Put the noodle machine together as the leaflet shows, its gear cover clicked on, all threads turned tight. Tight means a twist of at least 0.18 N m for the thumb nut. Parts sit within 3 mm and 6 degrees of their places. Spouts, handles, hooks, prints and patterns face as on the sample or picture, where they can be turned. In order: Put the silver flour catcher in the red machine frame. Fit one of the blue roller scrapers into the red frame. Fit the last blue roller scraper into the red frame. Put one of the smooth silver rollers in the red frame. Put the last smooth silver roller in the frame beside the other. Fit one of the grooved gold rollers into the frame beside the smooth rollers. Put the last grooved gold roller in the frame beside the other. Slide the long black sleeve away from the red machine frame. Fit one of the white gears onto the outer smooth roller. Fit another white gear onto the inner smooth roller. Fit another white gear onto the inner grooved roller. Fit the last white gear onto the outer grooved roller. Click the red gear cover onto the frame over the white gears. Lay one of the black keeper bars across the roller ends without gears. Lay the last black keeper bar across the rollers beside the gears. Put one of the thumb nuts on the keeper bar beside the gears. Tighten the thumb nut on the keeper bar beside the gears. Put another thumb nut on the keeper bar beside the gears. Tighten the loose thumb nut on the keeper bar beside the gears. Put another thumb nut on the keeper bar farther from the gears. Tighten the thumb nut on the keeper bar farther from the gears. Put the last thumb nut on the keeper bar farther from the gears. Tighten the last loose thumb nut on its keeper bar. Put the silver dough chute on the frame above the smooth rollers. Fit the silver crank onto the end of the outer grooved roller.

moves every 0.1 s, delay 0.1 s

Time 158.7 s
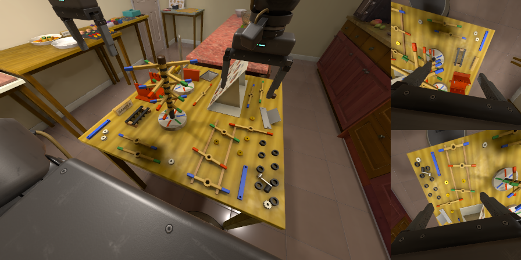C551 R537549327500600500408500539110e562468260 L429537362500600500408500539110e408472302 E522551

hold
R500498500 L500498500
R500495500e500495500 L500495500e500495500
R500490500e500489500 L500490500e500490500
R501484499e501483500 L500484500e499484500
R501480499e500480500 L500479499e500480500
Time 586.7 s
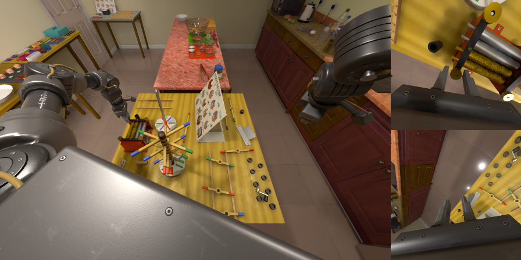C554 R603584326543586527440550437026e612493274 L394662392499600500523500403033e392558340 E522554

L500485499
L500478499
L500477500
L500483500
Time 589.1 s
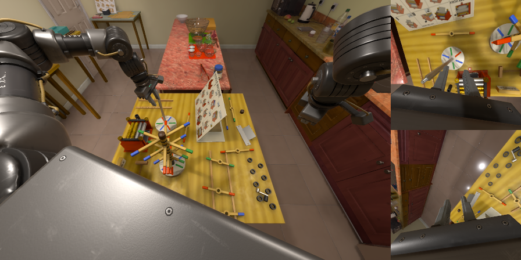C554 R603584326543586527440550437026e612493274 L455613382517597515464520409033e392533339 E522554

L550468492506514498500
L550468492506513498500
L549468492506513499500e529477509
L549467492506513499500
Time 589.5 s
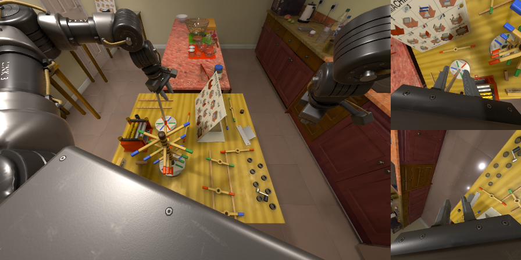C554 R603584326543586527440550437026e612493274 L474601378522596519449528419033e401527343 E522554

L547469493506513499500
L544471493506512499500
L537476494506510499500
L531479495505508499500
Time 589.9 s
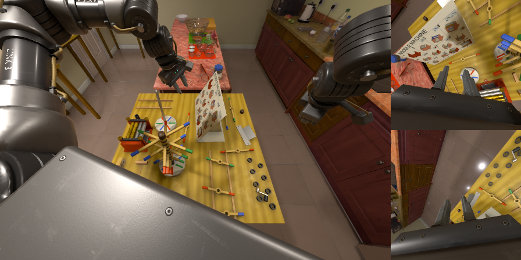C554 R603584326542586527440550437026e612493274 L494588375527593523436536432033e415517346 E522554

L524484496504507499500
L519487497503505499500
L511493498
hold
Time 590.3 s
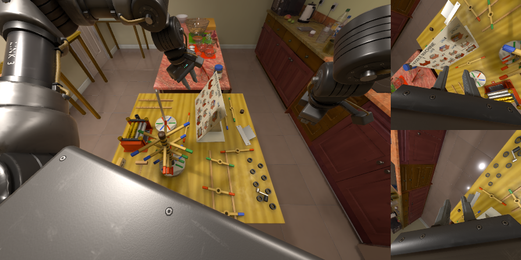C554 R603584326543586527440550437026e612493274 L501583374530592525431539439033e421513347 E522554

L500500500500501500500
hold
hold
hold
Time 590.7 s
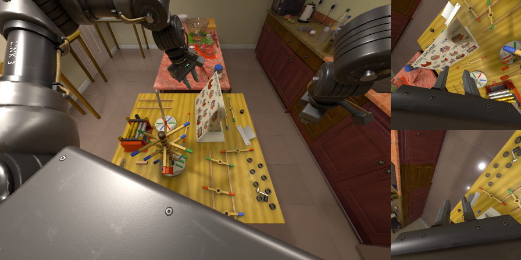C554 R603584326543586527440550437026e612493274 L502583374530592525431539439033e421513347 E522554

B500500497
B500500487
B500500473
R502500499 L502499500 B500500458
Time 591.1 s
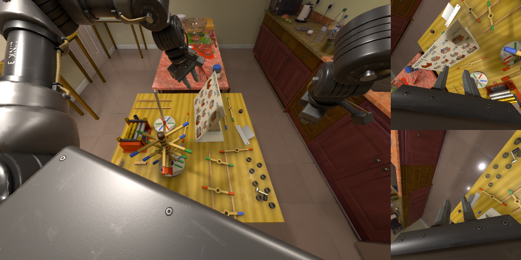C554 R603584326543586527440550437026e613493273 L502583374530592525431539439033e422514347 E522554

L504499499 B500500446
R504501498 B500500436
B500500429
R501500498 L501500499 B500500424
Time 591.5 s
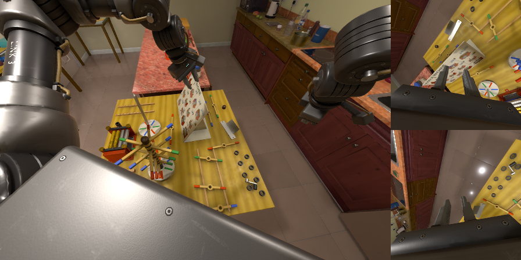C554 R603585326542586527440549437026e612493273 L502583374530592525431539439033e421513347 E522554

B500500422
B500500423
B500500427
L500499500 B500500432
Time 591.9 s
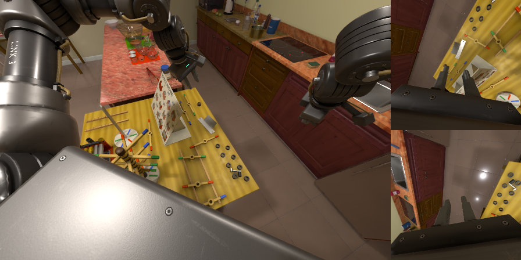C554 R603584326542586527440549437026e612493273 L502583374530592525431539439033e421513347 E522554

B500500441
B500500453
R498499500 L498500499 B500500467
R497499501 L496500500 B500500481
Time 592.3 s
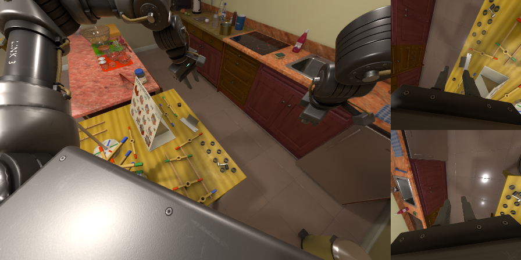C554 R603585326542586527440549437026e611493275 L502583374530592525431539439033e419513346 E522554

hold
R497499502 L496500501
R498500501
hold
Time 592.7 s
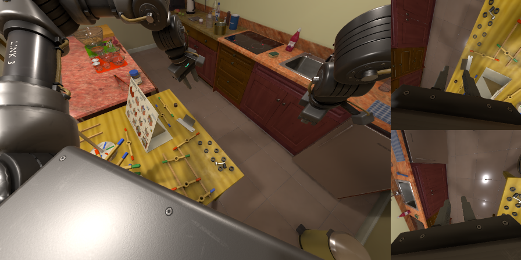C554 R603584326543586527440550437026e612493273 L501583374530592525431539439033e421513347 E522554

hold
hold
L500512502498500500514
L498526506496500501500
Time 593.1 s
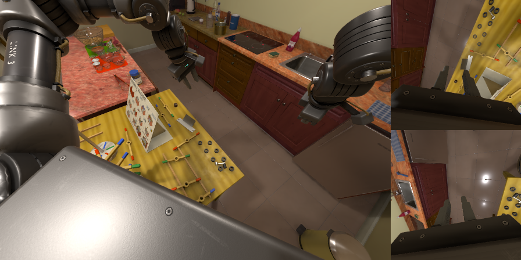C554 R603584326542586527440550437026e612493274 L501583374530592525431539439033e421514347 E522554

L496543510493499501500
L496551512492500501500
L496558512491500502500
L496559512491500502500
